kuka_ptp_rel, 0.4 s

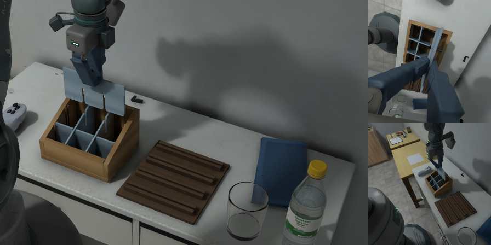R joints -11 30 113 0 35 102, 525 93 184, 3 1 -100, 100 -2 3, 3. Torso joints 254. Camera -361 -442 880, 74 27 -61, 39 -92 6

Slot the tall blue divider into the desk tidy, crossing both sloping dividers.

PTP_REL {A1 0.18, A2 1.69, A3 -0.73, A4 0.33, A5 0.10, A6 -0.43}
GRIP(0.0)
